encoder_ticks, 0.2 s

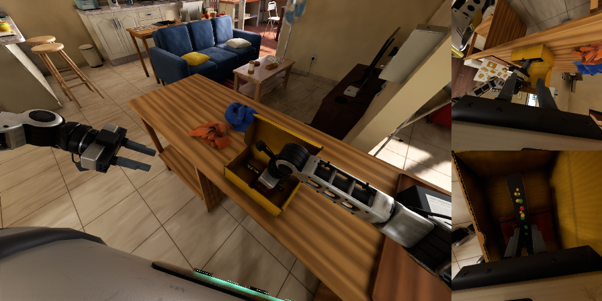R joints 43 27 -68 106 37 -83 5, 423 -54 860, 28 14 -95, 86 -47 19, 20. L joints 42 105 -72 122 155 -46 79, 302 281 1021, 22 -80 -56, 97 26 0, 40. Torso joints 479. Base. Head 14 50. Camera 115 18 1348, 63 15 -76, 24 -97 0
2533,2359,1274,3251,2474,1104,2101,20,2531,3243,1234,3432,3810,1521,2950,40,479,0,0,2048,2206,2615

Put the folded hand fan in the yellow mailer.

2518,2359,1267,3213,2460,1145,2084,0,2531,3243,1234,3432,3810,1521,2950,40,480,0,0,2048,2204,2614
